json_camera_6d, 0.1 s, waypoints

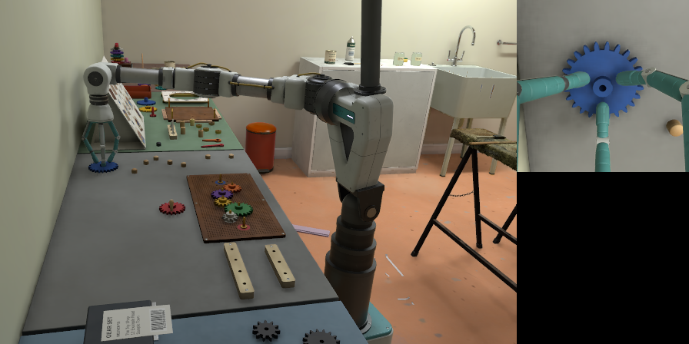R -534 -38 1619, -6 93 37, 98 12 -14, 34, tips 0 -23 199, 20 12 199, -20 11 199. Base. Camera 625, 6 -93 -37
{"arm": {"position": [-0.534, -0.038, 1.619], "rotation": [0.176, -0.357, 0.917, 0.982, 0.122, -0.141], "gripper": 0.034, "thumb": [0.000, -0.023, 0.199], "index": [0.020, 0.012, 0.199], "middle": [-0.020, 0.011, 0.199]}, "base": [0.000, 0.000, 0.000]}

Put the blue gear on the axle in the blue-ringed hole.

{"arm": {"position": [-0.535, -0.033, 1.620], "rotation": [0.176, -0.357, 0.918, 0.982, 0.123, -0.141], "gripper": 0.033, "thumb": [0.000, -0.023, 0.200], "index": [0.020, 0.012, 0.199], "middle": [-0.020, 0.011, 0.200]}, "base": [0.000, -0.001, 0.000]}
